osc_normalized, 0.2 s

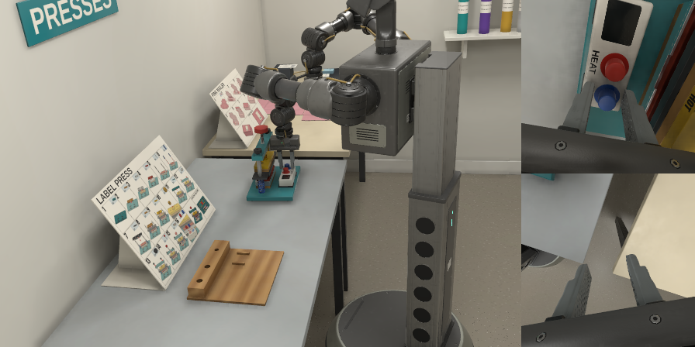R 460 -316 1001, 0 0 -100, 78 -63 0, 42. L 469 -55 852, 0 0 -100, 93 36 0, 32. Base. Camera -528 1656 1759, 50 -76 -43, -86 -51 -9

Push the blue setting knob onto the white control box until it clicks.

[0.000, 0.000, 0.000, 0.000, 0.000, 0.000, 0.24, -0.010, 0.004, 0.075, 0.000, 0.000, 0.000, 0.41, 0.000, 0.000, 0.000]
